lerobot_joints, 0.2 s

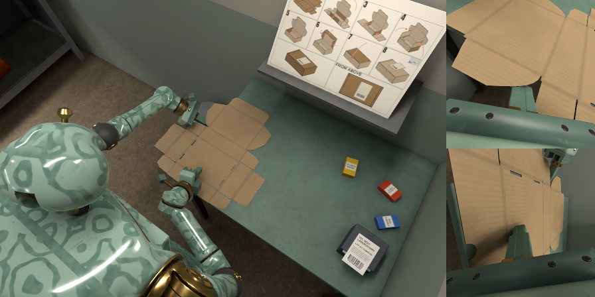R joints 27 9 -70 104 -10 -81 -6, 446 55 643, 78 22 -58, 56 16 81, 0. L joints 53 18 -26 44 106 -76 -67, 644 160 604, 23 -76 -61, -96 -29 0, 0. Torso joints 177. Base. Camera 195 -341 1669, 33 32 -89, 58 -81 -8
{"right_j1.pos": 26.7, "right_j2.pos": 9.1, "right_j3.pos": -70.0, "right_j4.pos": 104.2, "right_j5.pos": -10.2, "right_j6.pos": -81.4, "right_j7.pos": -5.6, "right_grip.pos": 0, "left_j1.pos": 53.2, "left_j2.pos": 17.7, "left_j3.pos": -25.9, "left_j4.pos": 44.3, "left_j5.pos": 105.8, "left_j6.pos": -76.2, "left_j7.pos": -67.3, "left_grip.pos": 0, "t1.pos": 176.7, "forward.pos": 0.0, "left.pos": 0.0, "turn_left.pos": 0.0}

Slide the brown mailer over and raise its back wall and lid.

{"right_j1.pos": 26.8, "right_j2.pos": 9.0, "right_j3.pos": -69.9, "right_j4.pos": 103.2, "right_j5.pos": -9.4, "right_j6.pos": -80.9, "right_j7.pos": -5.7, "right_grip.pos": 0, "left_j1.pos": 56.1, "left_j2.pos": 17.9, "left_j3.pos": -24.2, "left_j4.pos": 43.7, "left_j5.pos": 113.6, "left_j6.pos": -86.6, "left_j7.pos": -67.4, "left_grip.pos": 0, "t1.pos": 176.3, "forward.pos": 0.0, "left.pos": 0.0, "turn_left.pos": 0.0}
